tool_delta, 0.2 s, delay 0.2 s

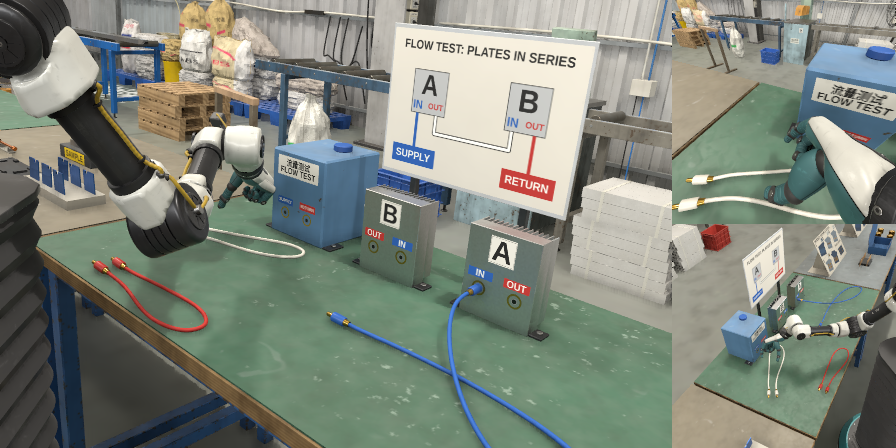R -189 434 1376, -45 83 32, 62 3 78, 49, tips 15 3 124, 15 91 125, 7 43 74, -10 40 66, -22 39 59. Base. Camera 1347, 2 33 94, 100 -7 0

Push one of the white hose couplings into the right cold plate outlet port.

R554499543518500470501t500500500i500500500m500500500r500500500l500501500 B500500500
